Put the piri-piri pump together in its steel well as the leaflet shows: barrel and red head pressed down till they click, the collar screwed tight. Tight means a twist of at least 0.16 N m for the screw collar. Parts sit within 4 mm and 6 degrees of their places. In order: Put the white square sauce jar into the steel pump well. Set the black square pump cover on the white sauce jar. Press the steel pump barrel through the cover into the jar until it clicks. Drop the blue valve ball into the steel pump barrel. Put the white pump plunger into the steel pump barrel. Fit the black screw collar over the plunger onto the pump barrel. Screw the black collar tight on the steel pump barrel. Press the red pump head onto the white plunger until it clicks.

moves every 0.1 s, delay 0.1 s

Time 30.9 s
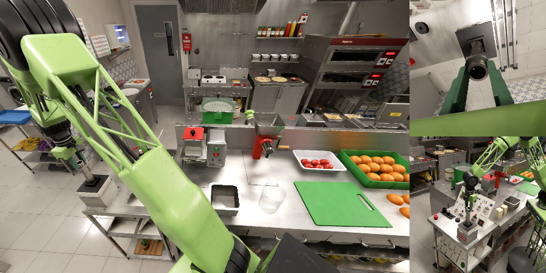C537 R343649382499600500494500400033e415506339

R501546500
R501537500
R500527500
R500518500
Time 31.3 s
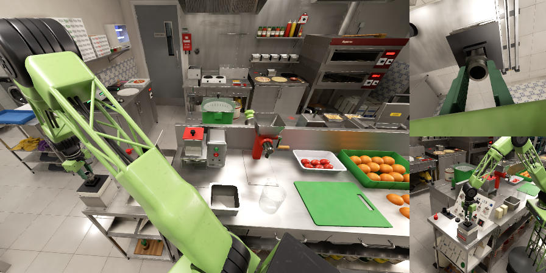C537 R343669382499600500494500400033e406515345

R500513499
R500506500
hold
hold
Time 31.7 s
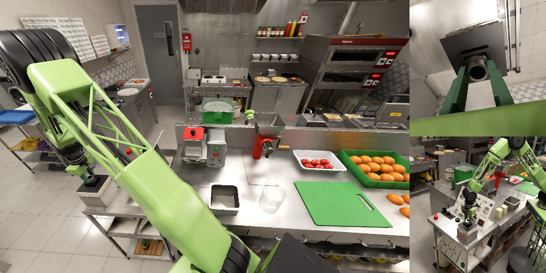C537 R343675382499600500494500400033e403519347

R500502500
R500505500
R501507500
R501507500
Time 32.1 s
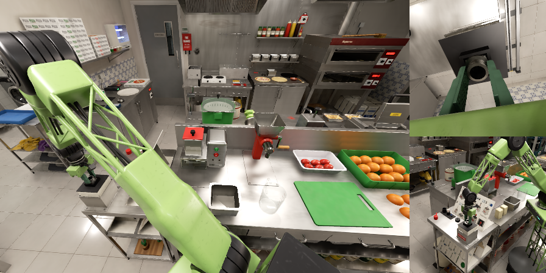C537 R343676382499600500494500400033e402520347

R500511500
R500513500
hold
hold
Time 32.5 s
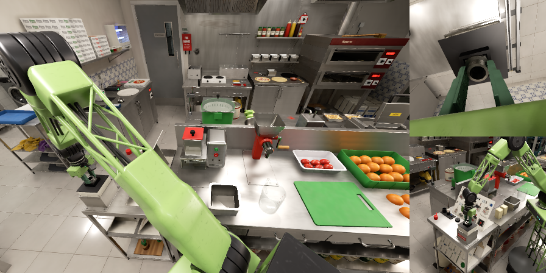C537 R342677382499600500494500400034e401520348

hold
R500508500
R500505500
R501501500
R501499500500499500510
hold
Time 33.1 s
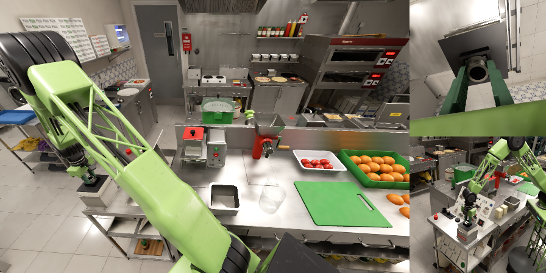C537 R343677382499600500494500400033e402520347

R500499500
hold
hold
hold
R500494500
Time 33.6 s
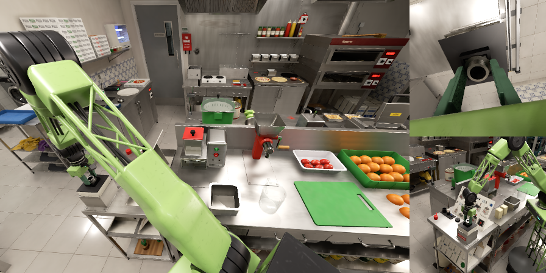C537 R343677382499600500495500400044e402520347

R500487500
R501479500
R502477503500498500481
R505483511501493499500
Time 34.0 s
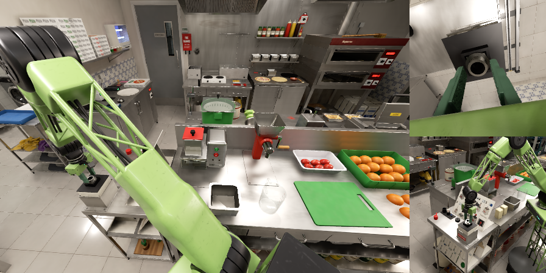C537 R343672382499600500495500400044e405517346

R510493521502488497500
R514499535503481496500
R519500545504475495500
R523500554505470494500
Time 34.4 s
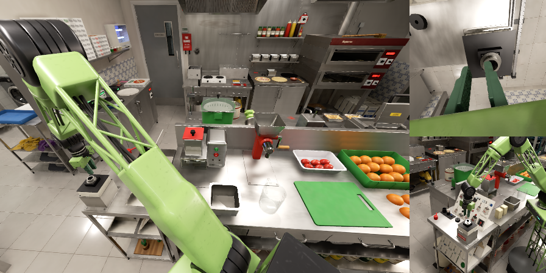C537 R347667391502600503513503401025e408515349

R525500559506467494500
R525500563507465494500
R525499563507465493500
R524500562507465493500
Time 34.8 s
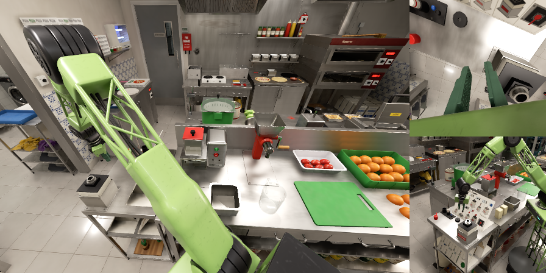C537 R357667416507599513558507419025e413518360

R524500562507465493500
R524501561506466493500
R521505558506468494500
R517513548505473495500
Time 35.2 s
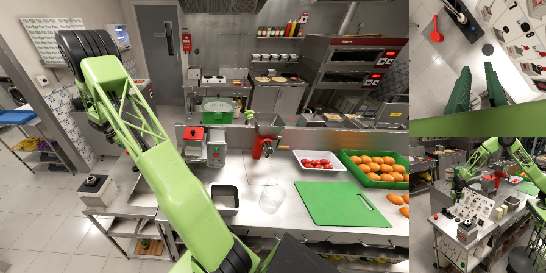C537 R368667442507596526591505459025e419521371

R513520536504480497500
R508527524503487498500
R505532516502492499500
R502535508502495499500
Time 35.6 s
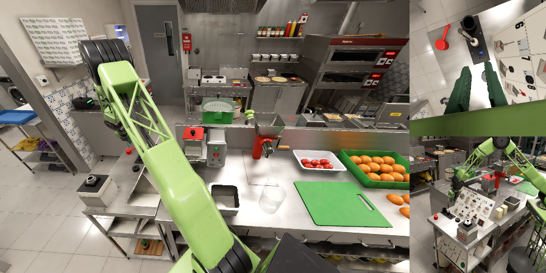C537 R373675459503595533599501490025e422527382

R501536504
R500536501
R500536501
R500537501
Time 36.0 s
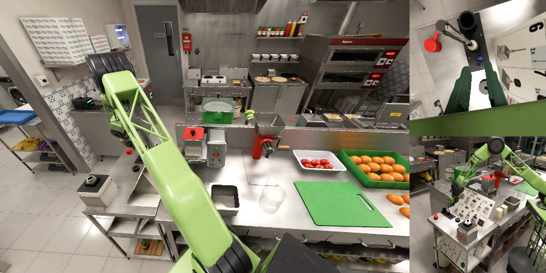C537 R374690461502594534600500494025e418537389

R500534501
R500527501
R500518500
R500508500
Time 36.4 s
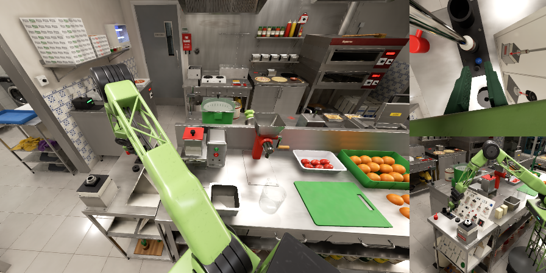C537 R374705462502594534600500494025e413547394

R500502500
hold
hold
R500506502
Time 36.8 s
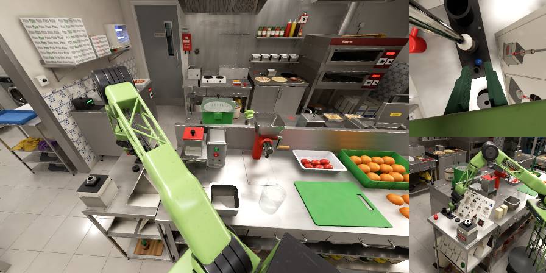C537 R374707462502594534600500494025e413549395

R501512504
R501520508
R501524509
R500521508
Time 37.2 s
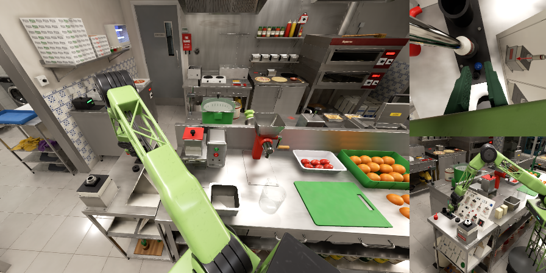C537 R374713464502594534600500494025e412553397

R500515506
R500507503
hold
hold
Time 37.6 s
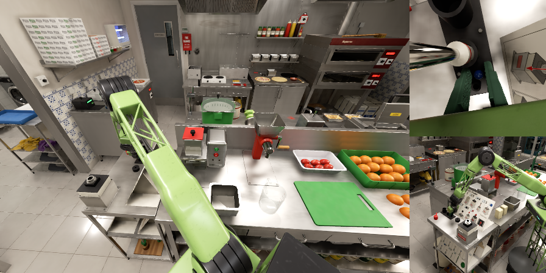C537 R374719466502594534600500494024e411559400

R500500500499500500486
hold
R500500500500500500500
R500500500
